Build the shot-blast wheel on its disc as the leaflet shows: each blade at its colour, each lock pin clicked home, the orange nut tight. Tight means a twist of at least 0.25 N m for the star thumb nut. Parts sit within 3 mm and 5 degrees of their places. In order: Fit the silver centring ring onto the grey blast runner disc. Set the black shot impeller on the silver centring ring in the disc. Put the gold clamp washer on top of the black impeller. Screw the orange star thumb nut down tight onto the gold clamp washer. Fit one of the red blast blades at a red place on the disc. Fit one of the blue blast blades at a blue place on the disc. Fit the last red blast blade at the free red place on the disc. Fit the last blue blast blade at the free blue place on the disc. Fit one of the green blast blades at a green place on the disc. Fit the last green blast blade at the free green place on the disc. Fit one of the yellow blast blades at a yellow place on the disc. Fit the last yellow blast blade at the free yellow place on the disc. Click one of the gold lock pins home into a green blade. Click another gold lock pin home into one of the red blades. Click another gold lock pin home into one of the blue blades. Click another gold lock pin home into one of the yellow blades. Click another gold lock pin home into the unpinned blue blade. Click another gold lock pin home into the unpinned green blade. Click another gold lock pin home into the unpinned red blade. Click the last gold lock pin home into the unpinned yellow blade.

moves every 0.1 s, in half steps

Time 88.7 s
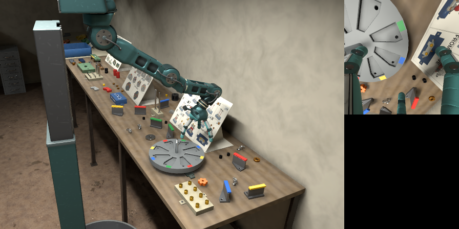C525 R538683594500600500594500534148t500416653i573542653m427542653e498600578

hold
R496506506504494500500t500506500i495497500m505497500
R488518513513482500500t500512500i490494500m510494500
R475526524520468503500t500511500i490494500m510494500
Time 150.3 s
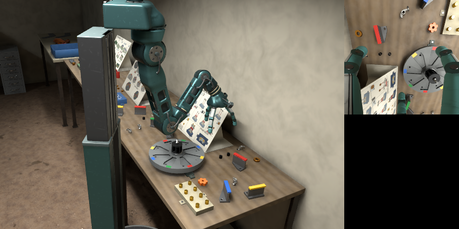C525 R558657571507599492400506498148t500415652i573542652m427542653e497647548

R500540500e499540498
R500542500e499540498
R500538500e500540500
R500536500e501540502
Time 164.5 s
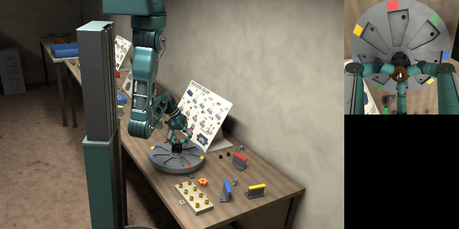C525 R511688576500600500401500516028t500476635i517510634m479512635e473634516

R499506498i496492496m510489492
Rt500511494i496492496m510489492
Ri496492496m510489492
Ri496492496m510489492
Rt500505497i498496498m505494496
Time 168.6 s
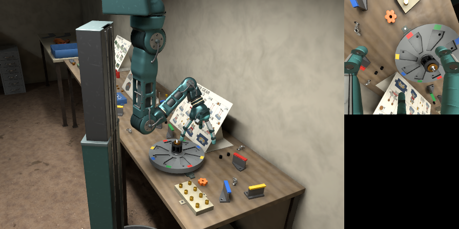C525 R535666559503600504425500566148t500416653i572542653m427542653e472637532

B456501474
B449501470
B448501471
R498500501499502498500 B454501474
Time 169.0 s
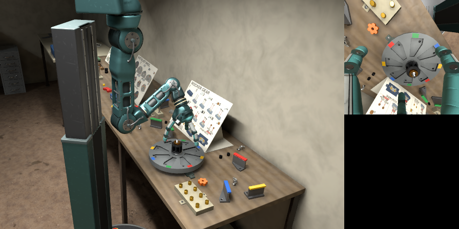C525 R514666554504600503430500572148t500416653i572542653m427542653e451637533

B465501479
B481500489
R511502500501498502500
R510502498
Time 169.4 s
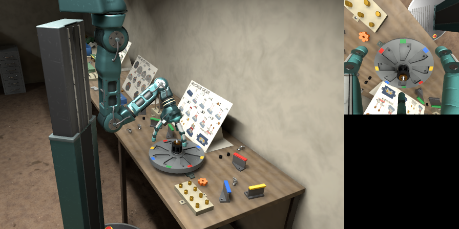C525 R504666553505600503434501575148t500416653i572542653m427542653e440637533

hold
hold
hold
hold
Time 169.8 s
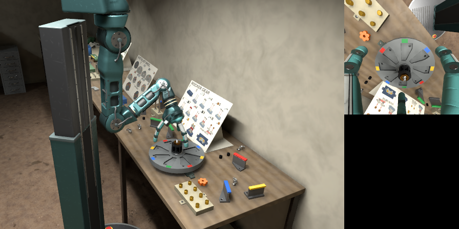C525 R506666553504600503433500574148t500416653i572542653m427542653e441637533

hold
hold
R507504497500502500500t500503500i498499500m502499500
R509506495500506500500t500509500i493496500m507496500
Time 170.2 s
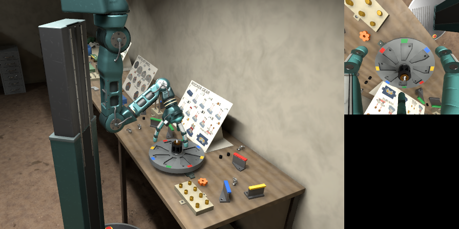C525 R506666552504600503434500575148t500417653i572542653m428542653e441637533

R510506492500508500500t500512500i490494500m510494500
R514506491498508501500t500510500i491495500m509495500
R517510489498508501500t500507499i491495499m509495499
R519512489500510500500t500505500i491495500m509495500
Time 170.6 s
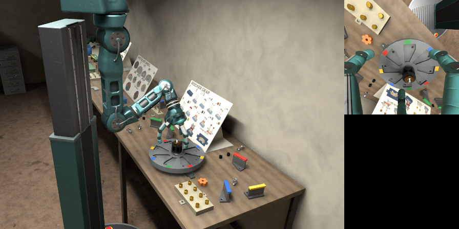C525 R509668551504600502438501579122t500430653i560535653m440535653e443637535

R523512487500512500500t500505500i491495500m510494500
R524512485499512503500t500506500i490494500m510494500
R524514485499514503500t500508500i490494500m510494500
R526516484498516501500t500508500i490494500m510494500
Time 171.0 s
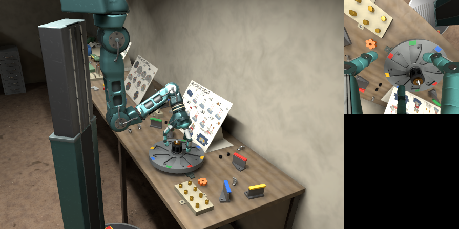C525 R514671548502600502446500584099t500438653i548528653m452528653e447637537

R529516481498516501500t500508500i490494500m510494500
R531516480500514500500t500508500i490494500m510494500
R529516481500516500500t500508500i490494500m510494500
R529516481498516501500t500509500i491495500m509495500
